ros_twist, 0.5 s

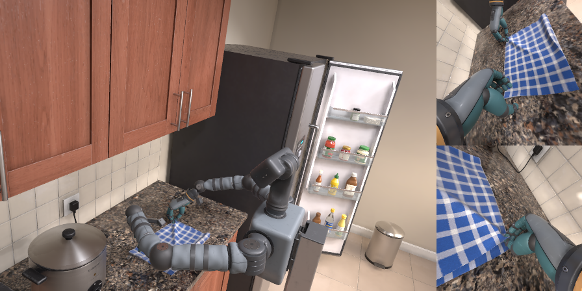R 578 -220 925, 3 2 -100, 76 64 4, 0, tips 16 46 121, 20 55 124, 4 56 124, -13 53 122, -27 55 109. L 535 99 999, -3 8 -100, -34 94 9, 41, tips 15 -18 125, 21 -75 125, 4 -75 126, -13 -75 121, -27 -78 109. Camera -118 1004 1886, 37 -86 -35, -89 -43 14

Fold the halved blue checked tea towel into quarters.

right_twist: {linear: {x: 0.000, y: 0.007, z: 0.018}, angular: {x: 0.00, y: 0.00, z: 0.04}}
right_gripper: {position: 0.000}
right_thumb: {thumb_x: 0.000, thumb_y: 0.000, thumb_z: 0.000}
right_index: {index_x: 0.001, index_y: -0.002, index_z: 0.000}
right_middle: {middle_x: -0.001, middle_y: -0.002, middle_z: -0.003}
right_ring: {ring_x: 0.000, ring_y: -0.004, ring_z: 0.000}
right_little: {little_x: 0.002, little_y: -0.002, little_z: 0.000}
left_twist: {linear: {x: 0.000, y: 0.000, z: 0.000}, angular: {x: 0.00, y: 0.00, z: 0.00}}
left_gripper: {position: 0.041}
left_thumb: {thumb_x: 0.000, thumb_y: 0.000, thumb_z: 0.000}
left_index: {index_x: 0.000, index_y: 0.000, index_z: 0.000}
left_middle: {middle_x: 0.000, middle_y: 0.000, middle_z: 0.000}
left_ring: {ring_x: 0.000, ring_y: 0.000, ring_z: 0.000}
left_little: {little_x: 0.000, little_y: 0.000, little_z: 0.000}
